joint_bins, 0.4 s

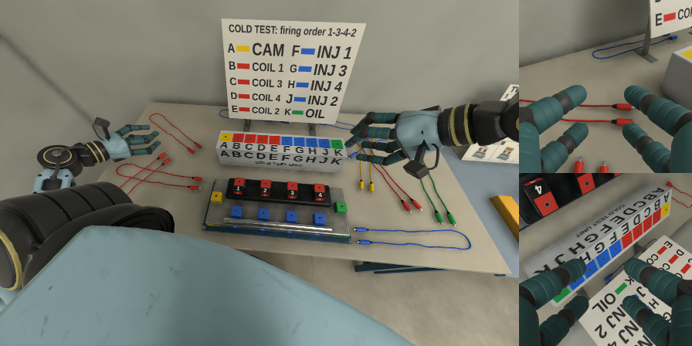R joints 79 56 -65 120 100 -67 -26, 445 -66 1096, 19 63 -75, -4 77 63, 30, tips 19 -23 131, 19 23 131, -19 23 131, -19 -23 131. L joints -45 24 62 110 -71 57 -155, 337 534 963, 92 -19 -35, -21 -98 0, 30, tips 19 23 131, 19 -23 131, -19 -23 131, -19 23 131. Torso joints 705. Base. Head 25 58. Camera 114 29 1391, 48 22 -85, 42 -91 0

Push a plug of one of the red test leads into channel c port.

128 128 128 128 128 128 128 69 128 128 128 128 128 128 128 128 128 128 128 128 140 121 112 107 126 128 102 69 128 128 128 128 128 128 128 128 128 128 128 128 128 128 128 128 128 128
